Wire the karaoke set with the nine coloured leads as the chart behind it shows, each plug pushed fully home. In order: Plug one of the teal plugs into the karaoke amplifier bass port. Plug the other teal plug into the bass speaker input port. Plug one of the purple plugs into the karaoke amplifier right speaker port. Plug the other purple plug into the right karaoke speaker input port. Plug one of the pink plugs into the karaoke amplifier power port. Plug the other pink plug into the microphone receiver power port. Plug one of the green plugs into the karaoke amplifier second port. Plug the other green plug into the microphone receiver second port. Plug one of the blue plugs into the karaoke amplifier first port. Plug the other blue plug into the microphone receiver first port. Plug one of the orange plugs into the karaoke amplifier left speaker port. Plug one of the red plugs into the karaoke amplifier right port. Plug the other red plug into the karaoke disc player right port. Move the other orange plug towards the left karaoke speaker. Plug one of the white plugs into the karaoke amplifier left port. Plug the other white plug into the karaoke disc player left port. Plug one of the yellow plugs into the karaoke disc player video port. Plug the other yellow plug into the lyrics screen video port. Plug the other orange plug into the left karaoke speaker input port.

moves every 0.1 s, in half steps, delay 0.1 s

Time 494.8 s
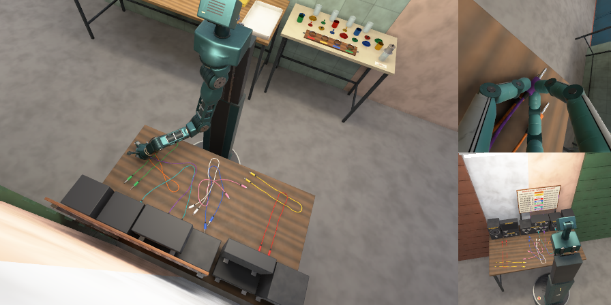C562 R398838431447564555540462583010t500485652i508504650m487508652e493782446

R499510503503500501500t500499500i502501500
hold
R499504503
Rt500501500
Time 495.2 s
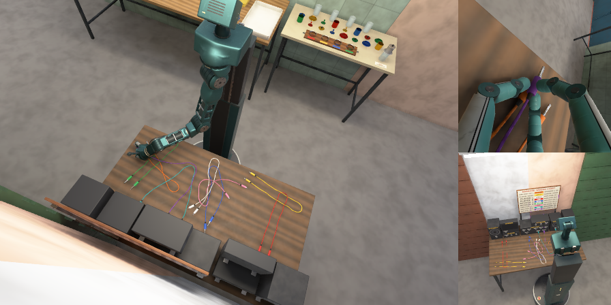C562 R398839431446563556541461583014t500483652i510506651m485509653e492782445

Rt500505500i503502502
hold
Rt500501499i499500500m504498498
Rt500502498i492496496m508495496
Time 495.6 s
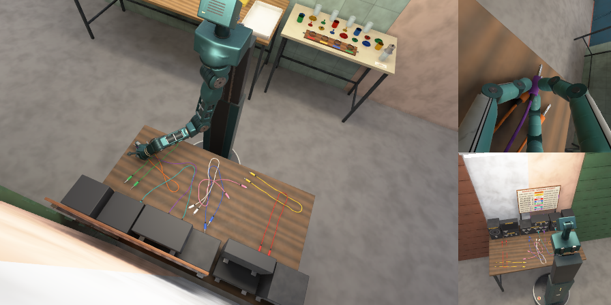C562 R398839432446563556540461583014t500486653i513507652m485509653e492782445

Rt500503498i490495495m509495496
Rt500504498m508496497
R500498500i492496496m508497497
R500492500i492496496m508497496
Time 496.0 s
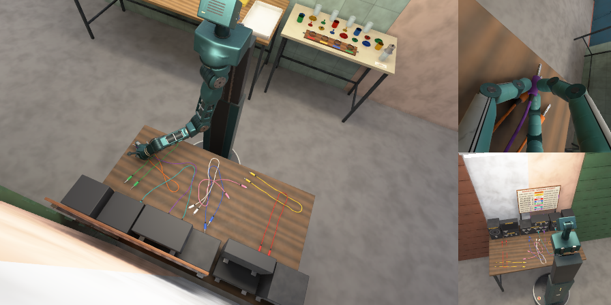C562 R398839432446563556540461583012t500486652i510506651m487508652e493782445

R500484500i493497496m508497496
R500476500t500505498i494497497m507498497
R499470498i495498498m506498498
R499468498m506498498
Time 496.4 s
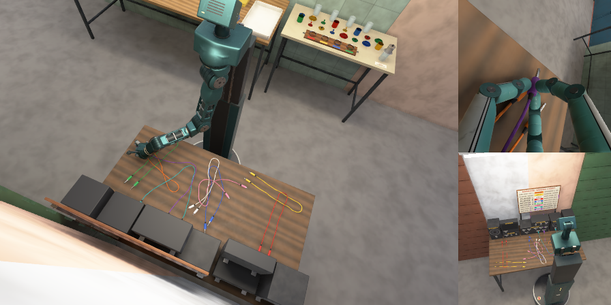C562 R398835432446563556540461583010t500485652i509505650m487507652e493782446

R500476500m506498497
Ri495497497m507498497
R500498500m507498497
Rm506498498
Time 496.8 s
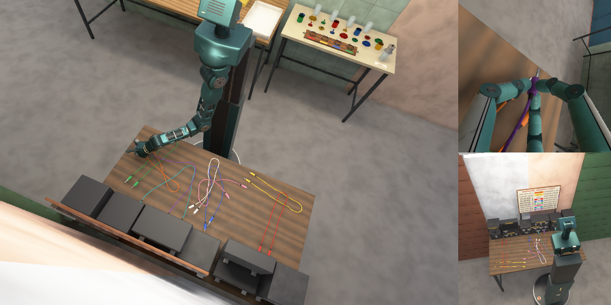C562 R398831432446563556540461583010t500485652i509505651m487507652e494782446

Rm506498498
R500498500t500506497i494497496m508498496
R499482498t500511495i488493493m514494493
R498458494500496500500t500515492i483490488m519491488
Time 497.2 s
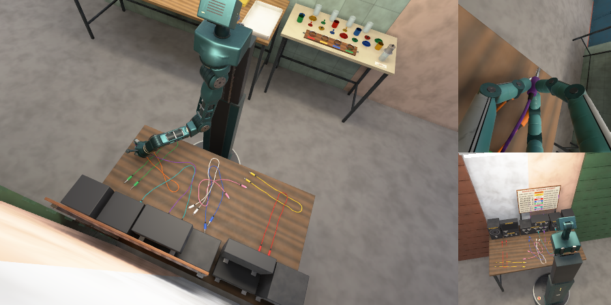C562 R398831432446563556540461583010t500485652i509505650m488507652e494782446

R496436480501488502500m519491489
R495426467502478504500t500515492m518491489
R490432456503470503500m518491489
R489448450503468503500m518491489
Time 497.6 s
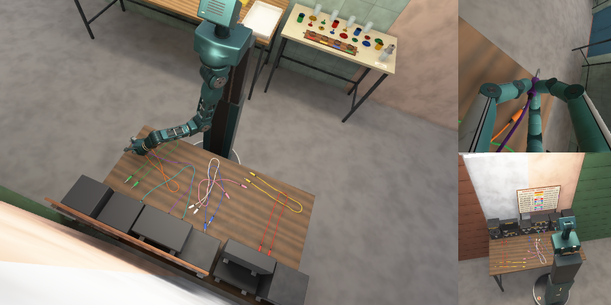C562 R397815425437561548528460587008t500486652i508505650m488507651e494782446

R488462447503466503500m518491489
R486472447501466502500m518491489
R486480447501466502500m518491489
R487488449502464504500t500516491i483490488m520491488
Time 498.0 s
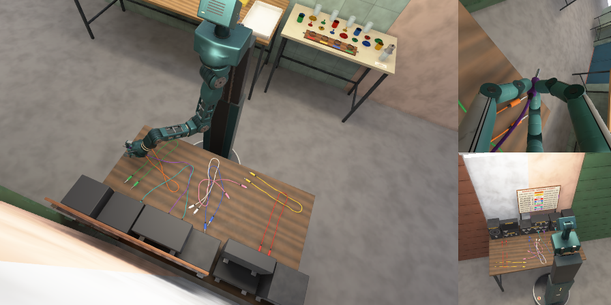C562 R393808413426559531506459591008t500486652i508505650m488507651e492781444

R488494448502464504500t500515492i484490489m518491489
R487498449500466504500m518492489
R486502447500466504500m518492489
R487506449499464503500m518492489
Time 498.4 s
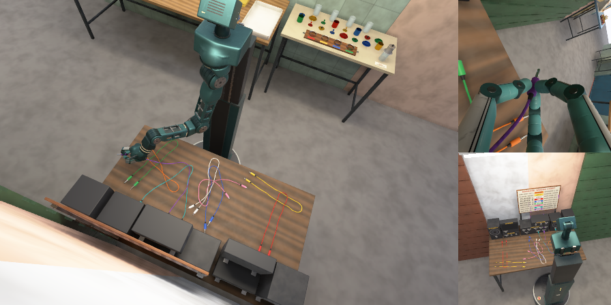C562 R391808402419557514486458590008t500486652i508505650m488507651e491781444

R487512449499464503500m518492490
R487516449499466503500t500517490i481489486m521490487
R486524447500466504500t500516491i483489487m519491488
R487530449500464504500t501515492i484490489m518492490
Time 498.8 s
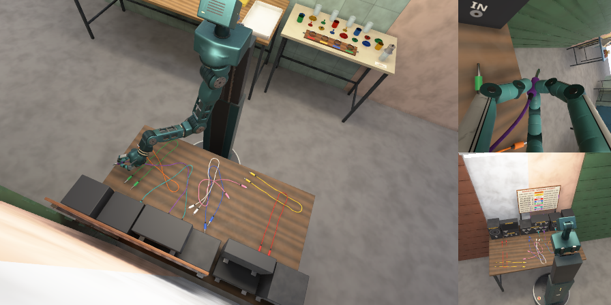C562 R388811390417555492465458584008t500486652i508505650m488507651e487780442

R487538455499468503500t501517491i482489487m521490488
R488544464498474501500t501519489i479487484m523489485
R493542475498482501500t501521487i477486481m526487482
R496536486500490500500m525487482
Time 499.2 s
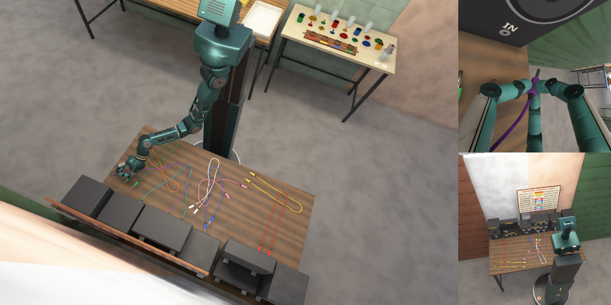C562 R385820380419553473448458574008t500486651i508504650m488507651e481778439

R500524496t501520488i479487483m524488484
R500508500500498500500t501514492i485490489m518492490
Ri485490489m518492490
Ri485490489m518492490
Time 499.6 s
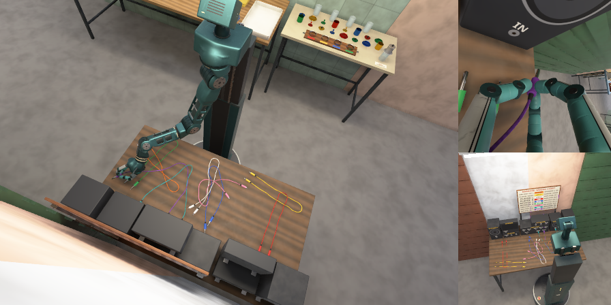C562 R385823380420553472446457573008t500486651i508505650m488507651e480778439

Ri485490489m518492489
Rt501515492i485490489m518492489
Rt501515492i485490489m518492489
R502498499t501515492i485490489m518492490e503512501
Rt501515492i485490489m518492490e503520501
Rt501515492i485490489m518492490e503524501
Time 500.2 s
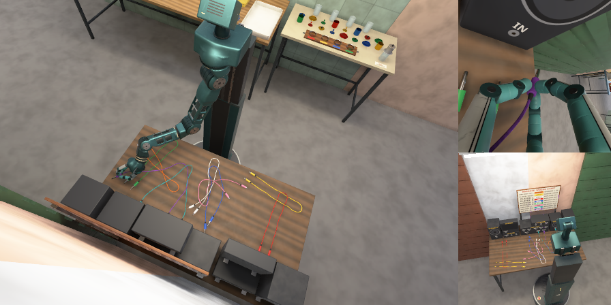C562 R385823380420553472446457573008t500486651i508505650m488507651e480780439

Rt501515492i485490489m518492489e500526500
Rt501515492i485490489m518492489e500530500
R500498500t501515492i485490489m518492489e500532500
Rt501515492i485489489m518492490e500534500
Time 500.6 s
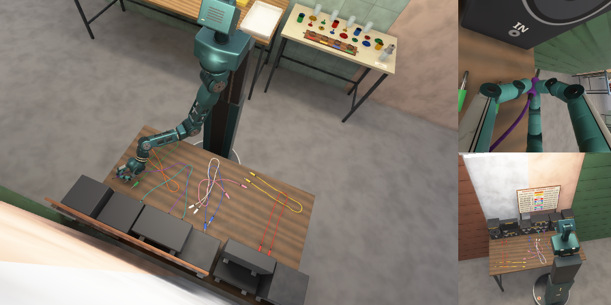C562 R385823379420553472446457573008t500486651i508505650m488507651e480786439

Rt501515492i485489489m518492490e497538499
Rt501515492i485489489m518492490e497540497
Rt501515492i485489489m518492489e495540498
Rt501515492i485489489m518492489e494538496
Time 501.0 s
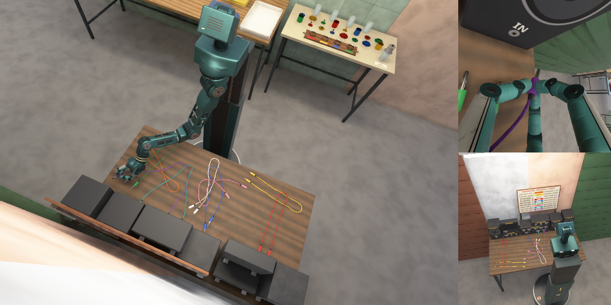C562 R385823379420553472446457573008t500486651i508505650m488507651e480794439

Rt501515492i485489489m518492489e494538496
Rt501515492i485489489m518492490e492538497
Rt501515492i485489489m518492490e491538495
Rt501515492i485489489m518492490e491538495
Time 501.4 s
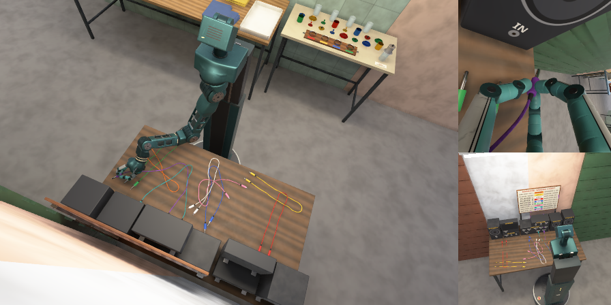C562 R385823379420553472446457573008t500486651i508505650m488507651e478803438

Rt501515492i485489489m518492490e489536494
R498500501t501515492i485489489m518492489e489536494
Rt501515492i485489489m518492489e488536492
Rt501515492i485489489m518492490e488536492
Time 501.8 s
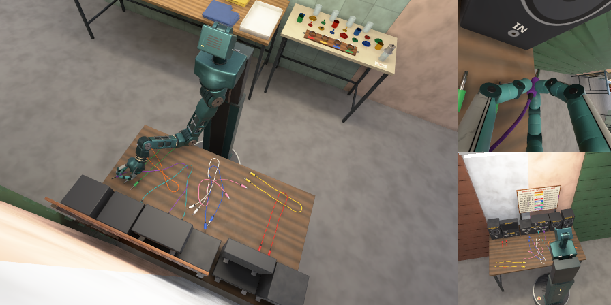C562 R385823380420553472446457573008t500486651i508505650m488507651e476811437

Rt501515492i485489489m518492490e489530494
R499500498t501515492i485489489m518492490e491524493
Rt501515492i485489489m518492490e491518495
Rt501515492i485489489m518492490e494516496
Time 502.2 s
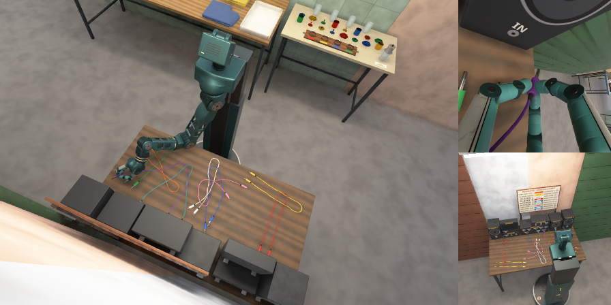C562 R385823379420553472446457573008t500486651i508505650m488507652e474815436

Rt501515492i485489489m518492490
R500502500t501515492i485489489m518492489e497508499
Rt501515492i485489489m518492489e499506498
Rt501515492i485489489m518492490
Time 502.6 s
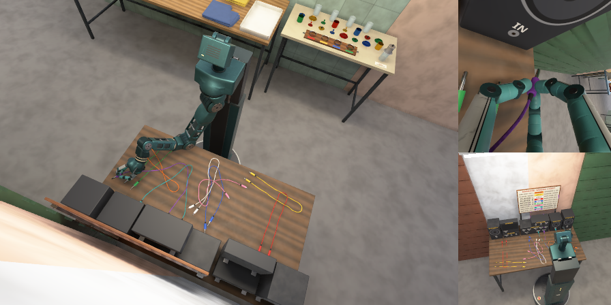C562 R385823379420553472446457573008t500486651i508505650m488507651e472818435

Rt501515492i485489489m518492490
Rt501515492i485489489m518492490
Rt501515492i485489489m518492490
Rt501515492i485489489m518492490
R501486502500498500500t501515492i485488489m518492490
R501462502499494503500t501515492i485488489m518492490
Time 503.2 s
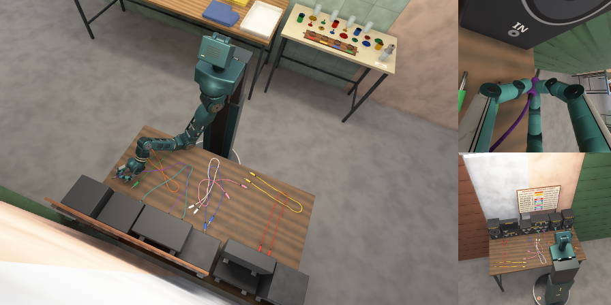C562 R385823379420553472446457572008t500486651i508505650m488507652e472818435

R501450502498486505500t501515492i485488489m518492490
R500452504497476508500t501515492i485488489m518492490
R501464506494468511500t501515492i485488489m518492490
R500482504494466511500t501515492i485488489m518492490
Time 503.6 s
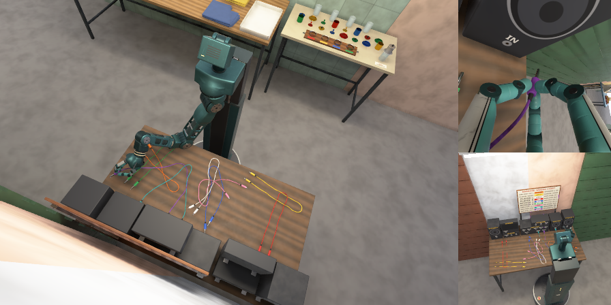C562 R385812380423547457437456564008t500486651i508505650m488507652e468816437

R499498503493466509500t501515492i485488489m518492490
R498508501491468510500t501515492i485488489m518492490
R497518499491468510500t501515492i485488489m518492490
R496528495491466508500t501515492i485488489m518492490
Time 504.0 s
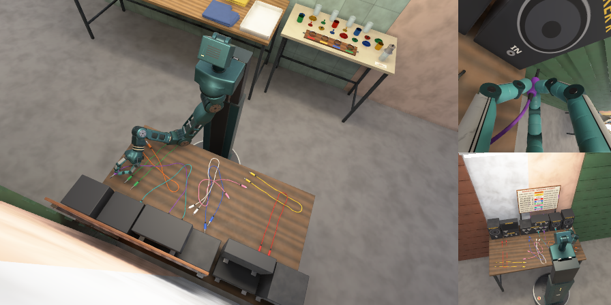C562 R385813380431539439428454552008t500486651i508505650m488507652e466816440

R493540488491466508500t501515492i485488489m518492490
R489556479491468508500t501515492i485488489m518492490
R485562471492474506500t501515492i485488489m517492490
R486562467495482504500t501516491i484487487m519491488
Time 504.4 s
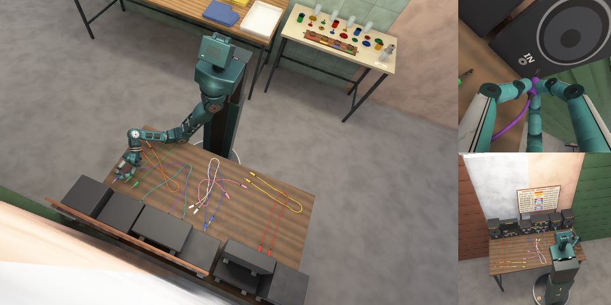C562 R384823376446531421420453536008t500486651i508505650m488507652e463814443

R486550469497490503500t501518490i482486485m521489486
R489538474t501520488i479485482m524488484
R495522483t501521487i478484481m525487483
R498508494502500499500t501519489i481486485m521489486
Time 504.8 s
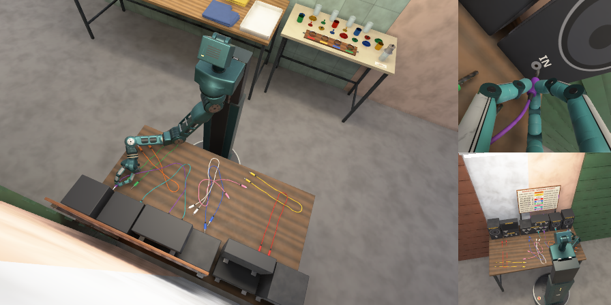C562 R381832369451528417418452532008t500486651i508504649m488507651e459811440

R500502500t501515492i486488489m517492490
Rt501515492i486488489m517492490
Rt501515492i486488489m517492490
Rt501515492i485488489m517492490
R499498498t501515492i485488489m517492490
R497498493504496498500t501515492i486488489m517492490
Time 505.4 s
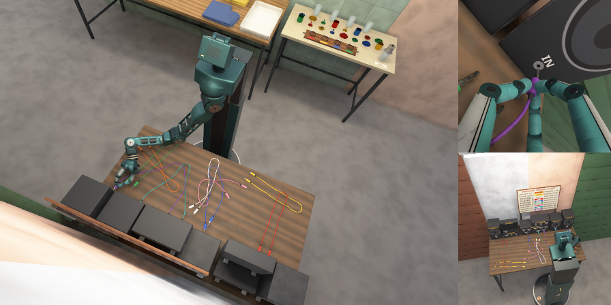C562 R381833369451528417418452531008t500486651i508504650m488507651e458811440

R494498487507492497500t501515492i485488489m517492490
R495498489t501515492i485488489m517492490
R496500491t501515492i485487488m517492490
R496500491t501515492i485487488m517492490
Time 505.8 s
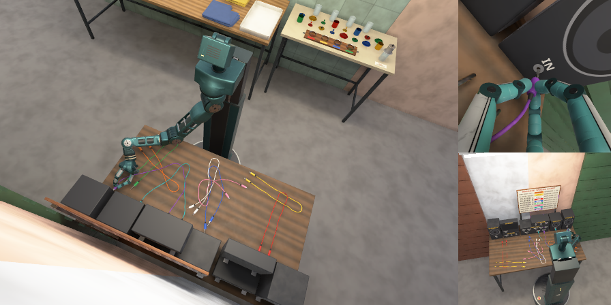C562 R380833367455532417416452527008t500486651i508504650m488507651e455808438

R496498491t501515492i485487488m517492490
Rt501515492i485487489m517492491
R499500498t501515492i485487489m517492491
Rt501515492i485487488m517492490
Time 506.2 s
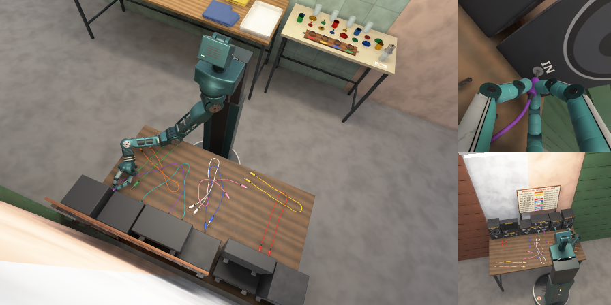C562 R379833365455532417416452527008t500486651i508504650m488507652e454807437

Rt501515492i485487488m517492490
Rt501515492i485487488m517492490
R499500498t501515492i485487488m517492490
R498500494t501515492i485487488m517492490
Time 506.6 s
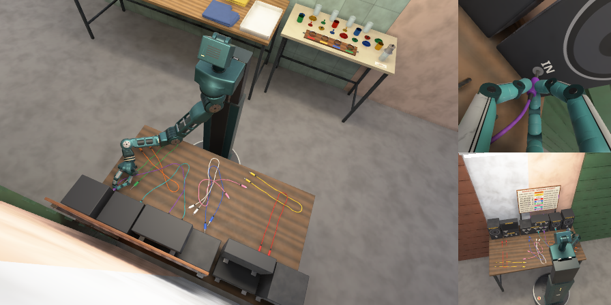C562 R379833365455532417417452527008t500486651i508504650m488507652e454807437

R497500493t501515492i485487488m517492490
R496500491t501515492i485487488m517492490
R496500491t501515492i485487488m517492490
R495500489t501516491i484486487m518491489
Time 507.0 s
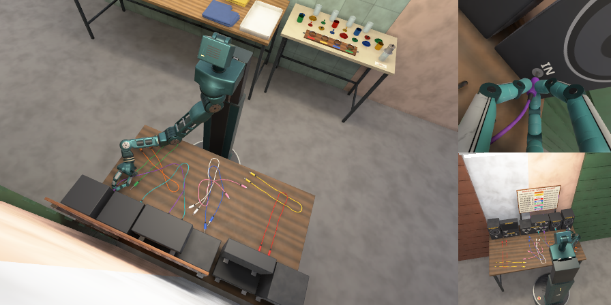C562 R379833364455532417416452527008t500486651i508504650m488507652e453806437

R494500487t501519490i482485485m521489487
R495500485t501521488i480484482m523488484
R496502486t501522487i478483481m524487483
R496500486t501521487i478483481m524487483
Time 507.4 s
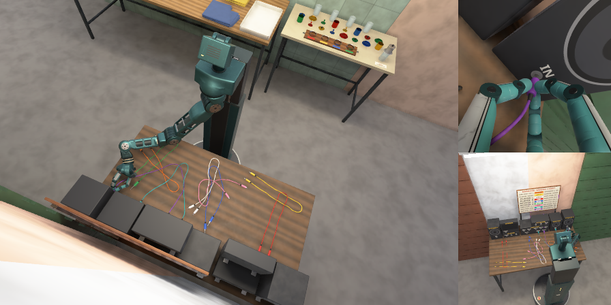C562 R378833362455532417416452527007t500486651i507504649m488507651e452805436

R496500486t501522487i479483481
Rt501521487i479484481
Rt501521487i479483481
Rt501521487i479484482m524487484
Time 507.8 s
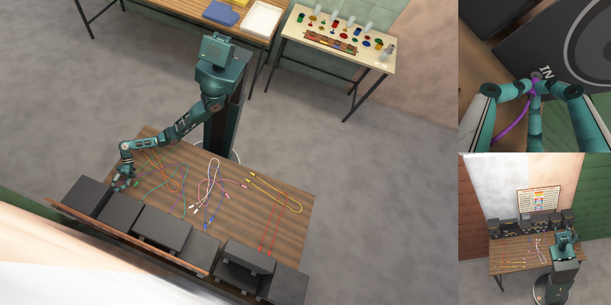C562 R378833362455532417416452527007t500487651i507504649m488507651e452805435

Rt501521488i479484483m524487484
R497500488t501521487i479484482m524487484
R495500485t501521488i479484482m524487484
R494500481t501521487i479484482m524487484
R493502479t501521487i479484482
R491502475t501521488i480484483m524487484
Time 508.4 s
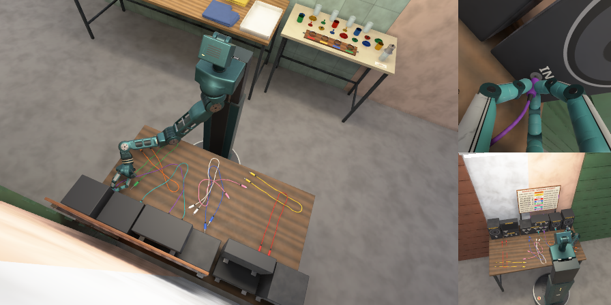C562 R378833361455532417416452527007t500487651i507504649m488507651e452804435

R492502477t501521488i479484482m524487484
R494502481t501521488i479483482m524487484
R495500483t501521488i480484483m524487484
R494500481t501521488i480484483m524487484
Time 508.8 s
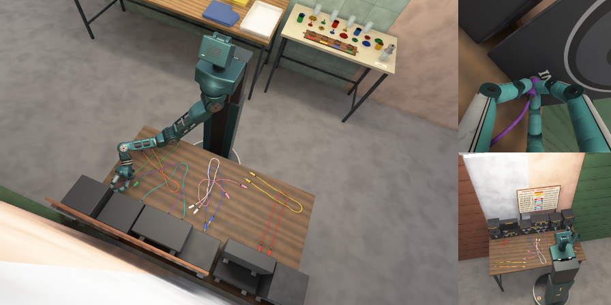C562 R377833359455532417416452527007t500487651i507504649m488507651e450803433

Rt501521488i480484483m524487484
Rm526485481
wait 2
R499500492t500512494i487493492m515491491
R502500499t500501499i499499499m502499499
R502500499t500499500i501500500m499500500
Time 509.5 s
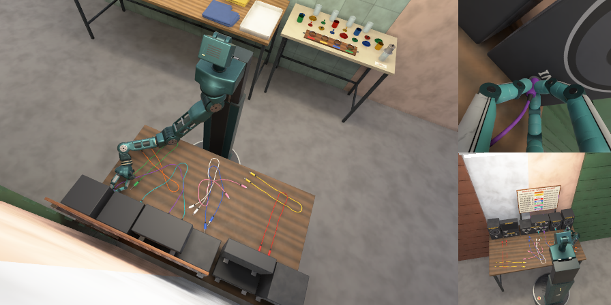C562 R377833359455532417417452527007t500486651i507504649m488507651e450803434

R502498499t500499500i501501500m499501500
R504490505t500498500i501501500m499501500
R508478514t500498500i502501500m499501500
R512466528t500498500m499500499
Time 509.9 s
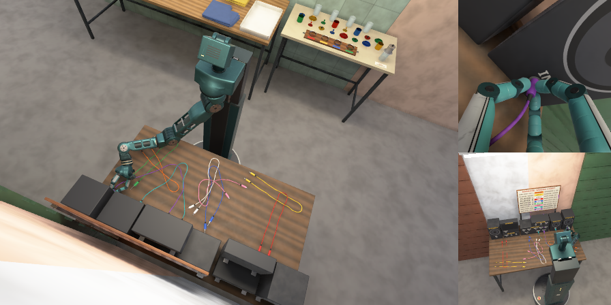C562 R377832360455532417416452527013t500484652i509505649m485509652e451804434

R520456537t500501500i500500499m501499499
R545452537506500498500t500501500i502501501m501500500
R569456529510500493500t500500501i504502502m500500501
R587470504516500491500t500498501i505503503m499501501
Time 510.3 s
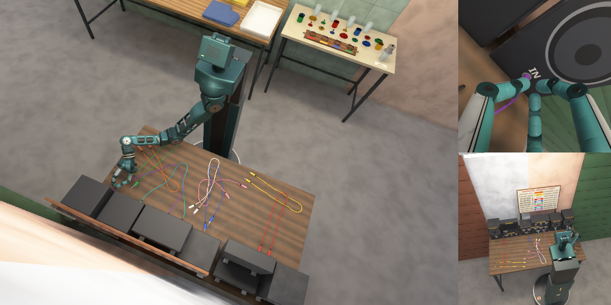C562 R385822368455535418416452526014t500484652i511506650m485509652e458811438

R596484480518498490500i504502502
R587492469517498488500i503502501
R572498471513500490500i502501501
R553498477510500493500
